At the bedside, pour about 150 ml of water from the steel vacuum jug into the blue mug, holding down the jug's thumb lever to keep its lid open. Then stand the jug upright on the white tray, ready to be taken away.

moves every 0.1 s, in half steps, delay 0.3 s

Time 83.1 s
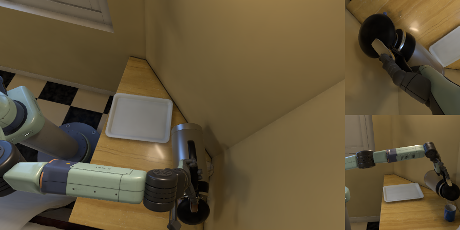C567 R541659264595527517469592523000t598567571i523558595m505550589r480637605l476537554e406625264

hold
hold
hold
hold
hold
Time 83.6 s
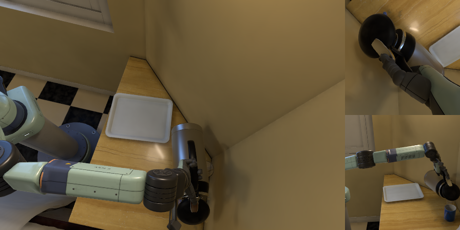C567 R541659264595527517469592523000t598567571i523558595m505550589r480637605l476537554e406625264

hold
hold
hold
hold
hold
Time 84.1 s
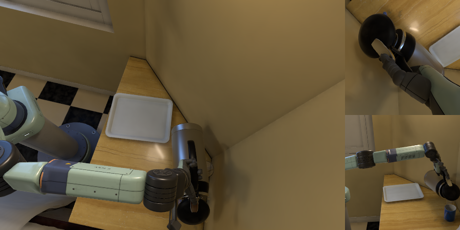C567 R541659264595527517469592523000t598567571i523558595m505550589r480637605l476537554e406625264

hold
hold
hold
hold
hold
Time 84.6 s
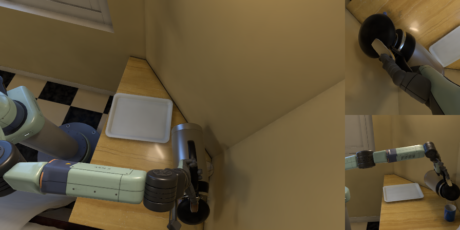C567 R541659264595527517469592523000t598567571i523558595m505550589r480637605l476537554e406625264

hold
hold
hold
hold
hold
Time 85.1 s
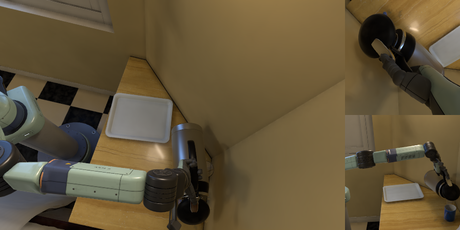C567 R541659264595527517469592523000t598567571i523558595m505550589r480637605l476537554e406625264

hold
hold
hold
hold
hold
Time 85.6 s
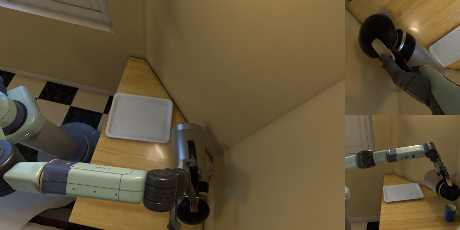C567 R541659264595527517469592523000t598567571i523558595m505550589r480637605l476537554e406625264

hold
hold
hold
hold
hold
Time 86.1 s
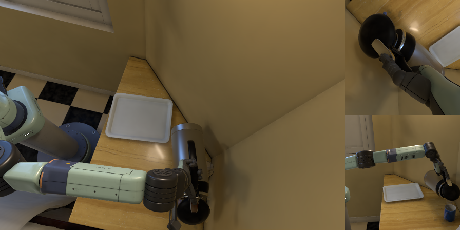C567 R541659264595527517469592523000t598567571i523558595m505550589r480637605l476537554e406625264

hold
hold
hold
hold
hold
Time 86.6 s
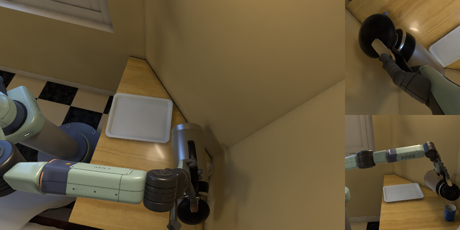C567 R541659264595527517469592523000t598567571i523558595m505550589r480637605l476537554e406625264

hold
hold
hold
hold
hold
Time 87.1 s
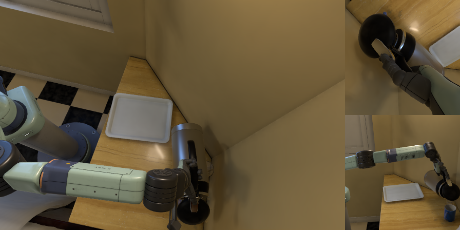C567 R541659264595527517469592523000t598567571i523558595m505550589r480637605l476537554e406625264

hold
hold
hold
hold
hold
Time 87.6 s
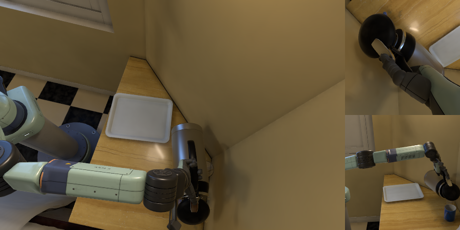C567 R541659264595527517469592523000t598567571i523558595m505550589r480637605l476537554e406625264

hold
hold
hold
hold
hold
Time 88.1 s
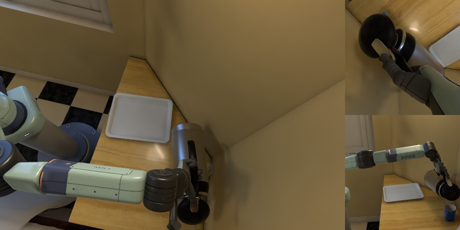C567 R541659264595527517469592523000t598567571i523558595m505550589r480637605l476537554e406625264

hold
hold
hold
hold
hold
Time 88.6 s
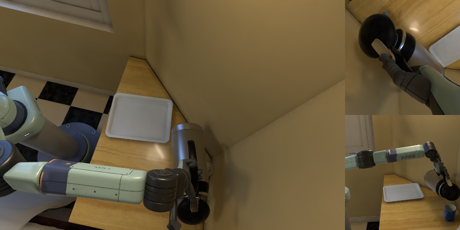C567 R541659264595527517469592523000t598567571i523558595m505550589r480637605l476537554e406625264

hold
hold
hold
hold
hold
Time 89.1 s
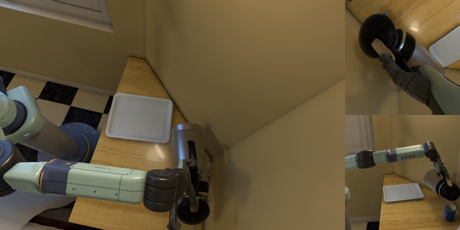C567 R541659264595527517469592523000t598567571i523558595m505550589r480637605l476537554e406625264

hold
hold
hold
hold
hold
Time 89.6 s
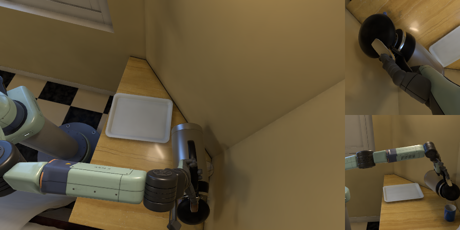C567 R541659264595527517469592523000t598567571i523558595m505550589r480637605l476537554e406625264

hold
hold
hold
hold
hold
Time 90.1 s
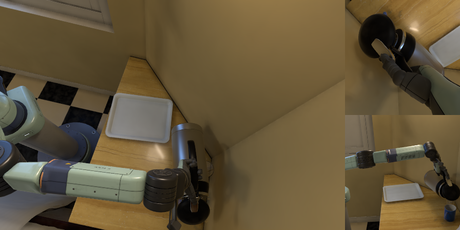C567 R541659264595527517469592523000t598567571i523558595m505550589r480637605l476537554e406625264

hold
hold
hold
hold
hold
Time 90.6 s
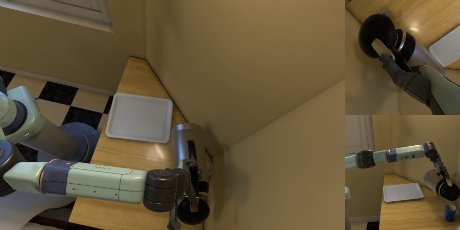C567 R541659264595527517469592523000t598567571i523558595m505550589r480637605l476537554e406625264

hold
hold
hold
hold
hold
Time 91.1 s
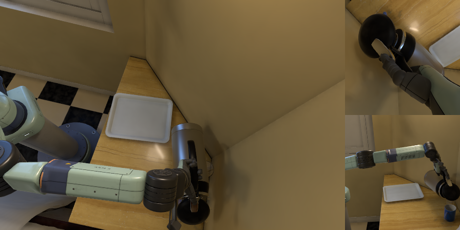C567 R541659264595527517469592523000t598567571i523558595m505550589r480637605l476537554e406625264

hold
hold
hold
hold
hold
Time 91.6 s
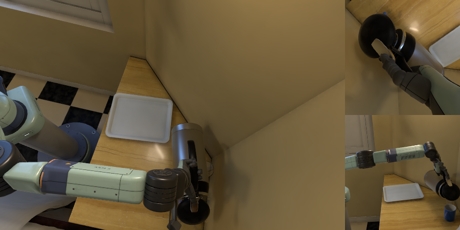C567 R541659264595527517469592523000t598567571i523558595m505550589r480637605l476537554e406625264

hold
hold
hold
hold
hold
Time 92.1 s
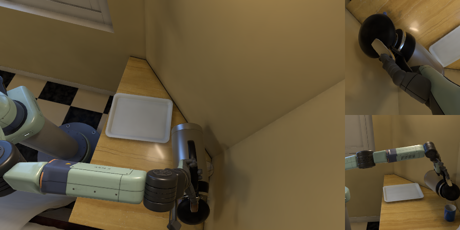C567 R541659264595527517469592523000t598567571i523558595m505550589r480637605l476537554e406625264

hold
hold
hold
hold
hold
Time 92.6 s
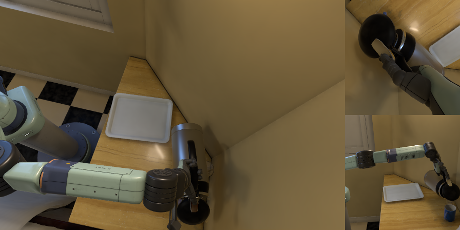C567 R541659264595527517469592523000t598567571i523558595m505550589r480637605l476537554e406625264

hold
hold
hold
hold
hold
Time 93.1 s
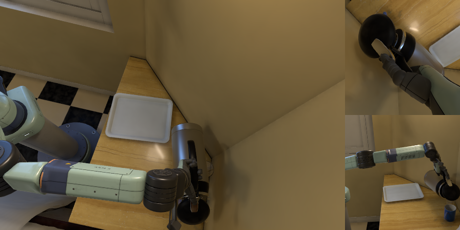C567 R541659264595527517469592523000t598567571i523558595m505550589r480637605l476537554e406625264

hold
hold
hold
hold
hold
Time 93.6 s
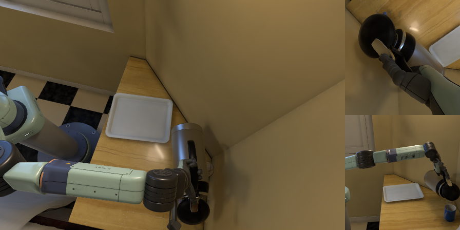C567 R541659264595527517469592523000t598567571i523558595m505550589r480637605l476537554e406625264

hold
hold
hold
hold
hold
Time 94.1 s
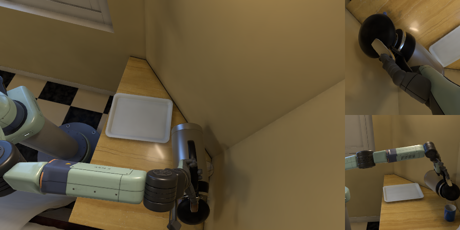C567 R541659264595527517469592523000t598567571i523558595m505550589r480637605l476537554e406625264

hold
hold
hold
hold
hold
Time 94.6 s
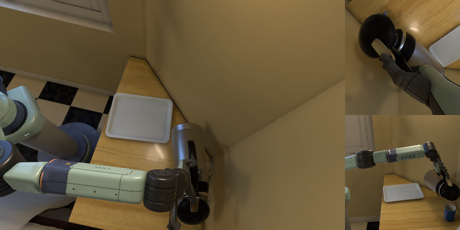C567 R541659264595527517469592523000t598567571i523558595m505550589r480637605l476537554e406625264

hold
hold
hold
hold
hold
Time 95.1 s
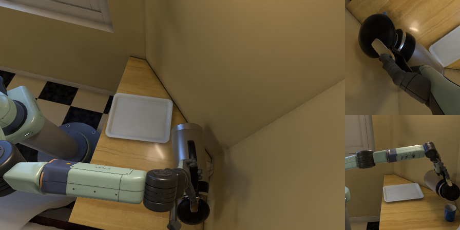C567 R541659264595527517469592523000t598567571i523558595m505550589r480637605l476537554e406625264

hold
hold
hold
hold
hold
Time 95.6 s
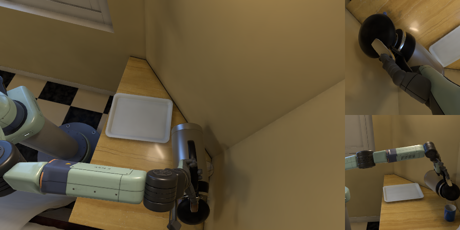C567 R541659264595527517469592523000t598567571i523558595m505550589r480637605l476537554e406625264

hold
hold
hold
hold
hold
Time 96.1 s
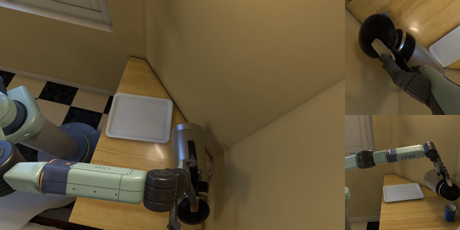C567 R541659264595527517469592523000t598567571i523558595m505550589r480637605l476537554e406625264

R499494512503500502500
R501490524498500503500
R503484538492500504500
R504476544488500503500
R503470551486500505500
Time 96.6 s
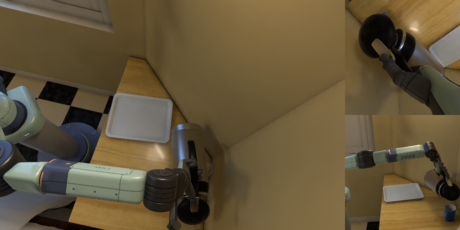C567 R541659265595527517469593522000t598567571i523558595m505550589r480637605l476537554e406624265

R504464557486500505500
R506464561489502504500
R508464565492502504500
R511466567495502503500
R513466568495502503500t476520501r507495504
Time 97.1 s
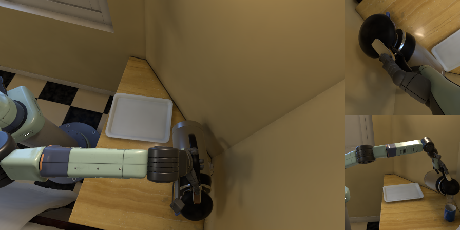C567 R542655275595530513469595508000t597567571i523558595m505550589r480637605l476537554e407616271

R513466568495502503500r510493505
R513466568495502503500r510493505
R513466568498502503500r506495503
R513466564500502503500r498501499
R511472557500502503500t477521499r495504498
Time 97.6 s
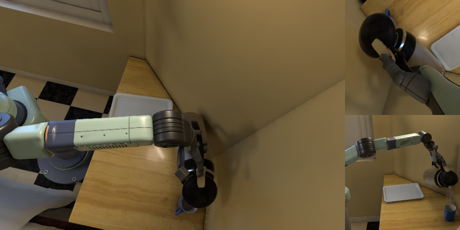C567 R545649289595531509469595499000t597567571i523558595m505550589r487632609l476537554e410610280

R510476549
R505482532503504502500
R503488515
hold
hold
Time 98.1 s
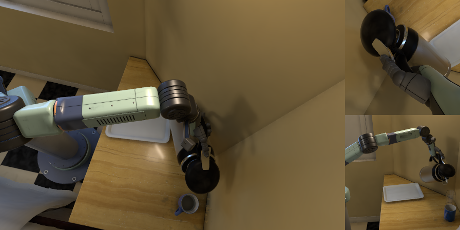C567 R547644301594532507469595492000t597566572i523559595m505550589r486634609l476537554e414608288

hold
hold
hold
hold
hold
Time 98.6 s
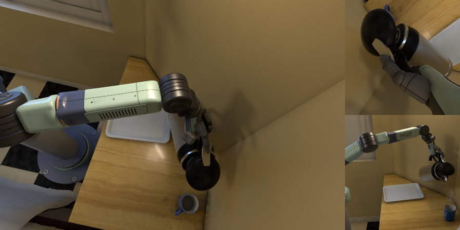C567 R548643302595532506469595491000t597566572i523559595m505550588r485634609l476537554e414608289

hold
hold
hold
hold
hold
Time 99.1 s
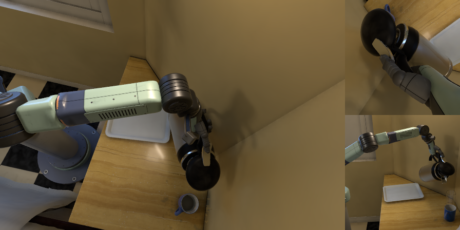C567 R548643302595532506469595492000t597566572i523559595m505550588r485634609l476537554e414608289

hold
hold
hold
hold
hold
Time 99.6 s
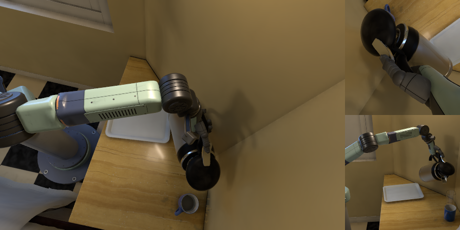C567 R548643302595532506469595492000t597566572i523559595m505550588r485634609l476537554e414608289

hold
hold
hold
hold
hold
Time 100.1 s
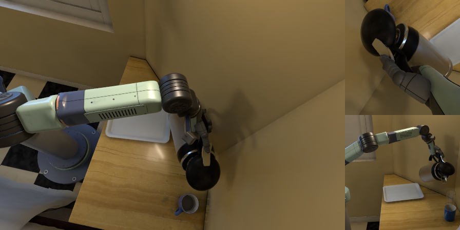C567 R548643302595532506469595492000t597566572i523559595m505550588r485634609l476537554e414608289

hold
hold
hold
hold
hold
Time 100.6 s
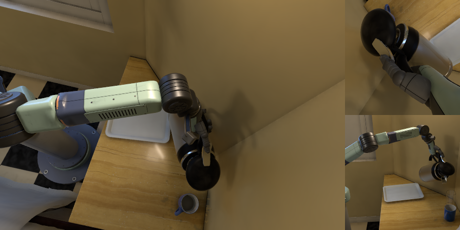C567 R548643302595532506469595492000t597566572i523559595m505550588r485634609l476537554e414608289

hold
hold
hold
hold
hold
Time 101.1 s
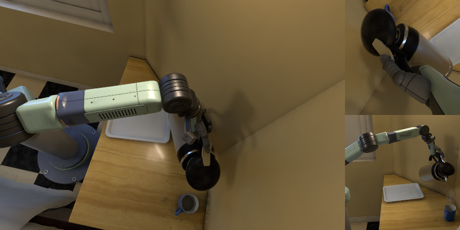C567 R548643302595532506469595492000t597566572i523559595m505550588r485634609l476537554e414608289

hold
hold
hold
hold
hold
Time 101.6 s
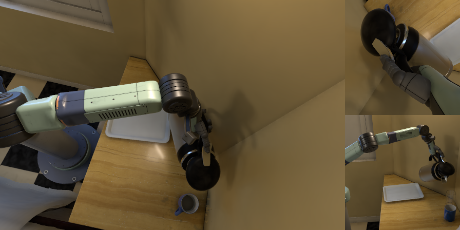C567 R548643302595532506469595492000t597566572i523559595m505550588r485634609l476537554e414608289

hold
hold
hold
hold
hold
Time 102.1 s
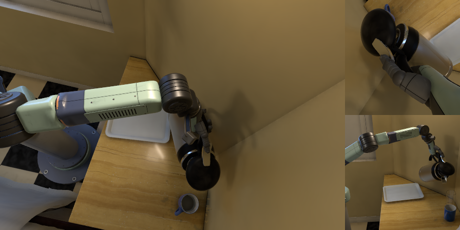C567 R548643302595532506469595492000t597566572i523559595m505550588r485634609l476537554e414608289

hold
hold
hold
hold
hold
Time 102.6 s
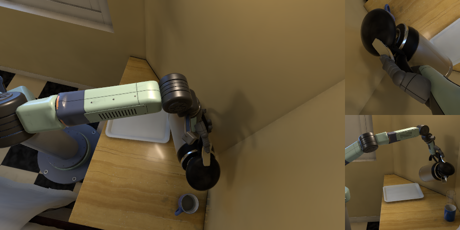C567 R548643302595532506469595492000t597566572i523558595m505550588r485634609l476537554e414608289

hold
hold
hold
hold
hold
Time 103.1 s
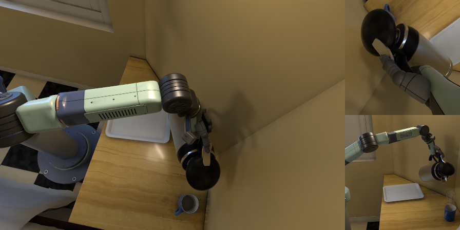C567 R548643302595532506469595492000t597566572i523558595m505550588r485634609l476537554e414608289

hold
hold
hold
hold
hold
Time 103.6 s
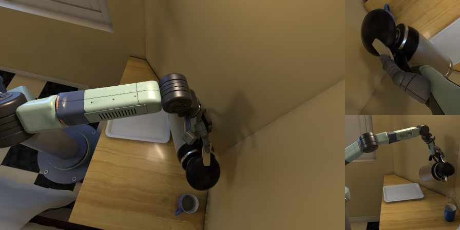C567 R548643302595532506469595492000t597566572i523558595m505550588r485634609l476537554e414608289

hold
hold
hold
hold
hold
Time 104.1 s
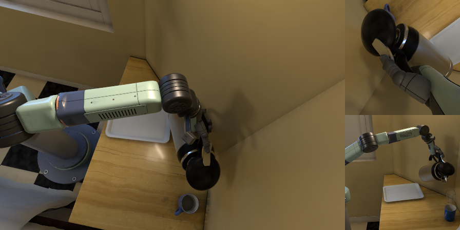C567 R548643302595532506469595492000t597566572i523558595m505550588r485634609l476537554e414608289

hold
hold
hold
hold
hold
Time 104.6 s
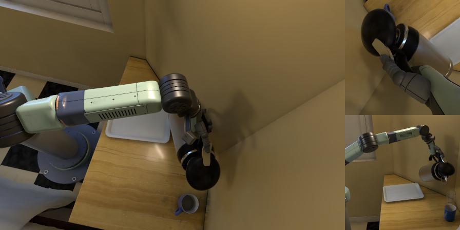C567 R548643302595532506469595492000t597566572i523558595m505550588r485634609l476537554e414608289

hold
hold
hold
hold
hold
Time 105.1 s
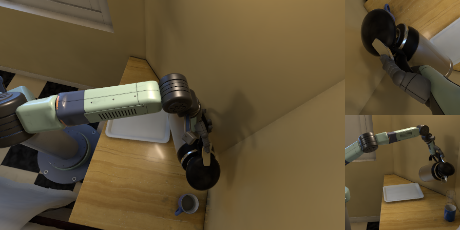C567 R548643302595532506469595492000t597566572i523558595m505550588r485634609l476537554e414608289

hold
hold
hold
hold
hold
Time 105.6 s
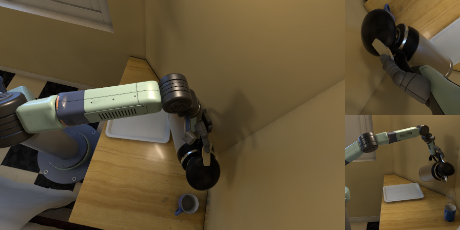C567 R548643302595532506469595492000t597566572i523558595m505550588r485634609l476537554e414608289

hold
hold
hold
hold
hold
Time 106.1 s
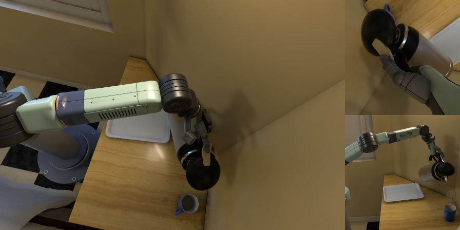C567 R548643302595532506469595492000t597566572i523558595m505550588r485634609l476537554e414608289

hold
hold
hold
hold
hold
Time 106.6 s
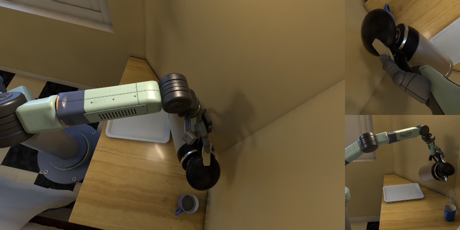C567 R548643302595532506469595492000t597566572i523558595m505550588r485634609l476537554e414608289

hold
hold
hold
hold
hold
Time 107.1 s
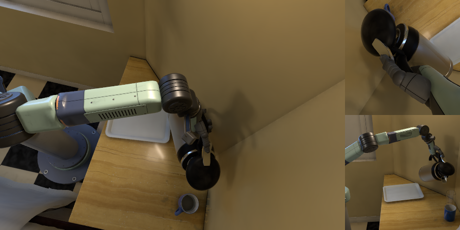C567 R548643302595532506469595492000t597566572i523558595m505550588r485634609l476537554e414608289

hold
hold
hold
hold
hold
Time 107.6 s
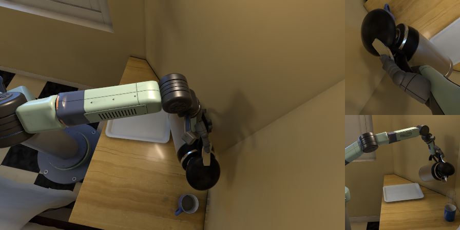C567 R548643302595532506469595492000t597566572i523558595m505550588r485634609l476537554e414608289

hold
hold
hold
hold
hold
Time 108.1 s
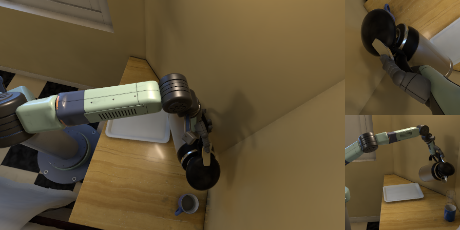C567 R548643302595532506469595492000t597566572i523558594m505550588r485634609l476537554e414608289

hold
hold
hold
hold
hold
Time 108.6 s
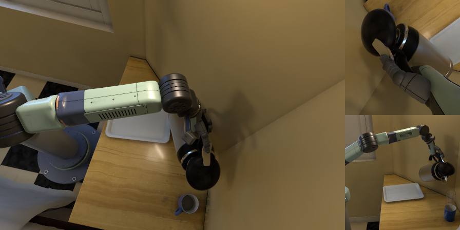C567 R548643302595532506469595492000t597566572i523558594m505550588r485634609l476537554e414608289

hold
hold
hold
hold
hold
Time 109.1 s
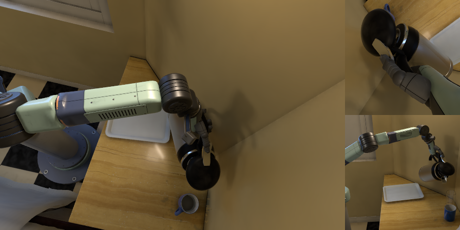C567 R548643302595532506469595492000t597566572i523558594m505550588r485634609l476537554e414608289

hold
hold
hold
hold
hold
